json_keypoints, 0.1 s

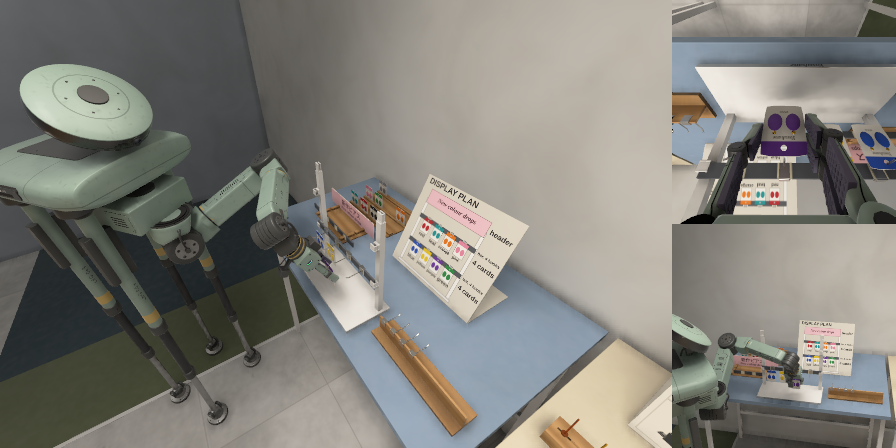R 692 67 117, 35 42 -84, -77 64 0, 51. Base. Camera 975 -492 747, -32 73 -60, 93 36 -7
{"arm": {"points": [649.2, 16.3, 216.9, 718.9, 44.1, 116.7, 664.3, 89.6, 116.6]}, "base": [0.0, 0.0, 0.000]}

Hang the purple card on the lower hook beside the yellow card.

{"arm": {"points": [652.0, 18.9, 220.5, 719.1, 49.2, 120.3, 668.8, 90.5, 120.2]}, "base": [-0.1, -0.2, 0.000]}
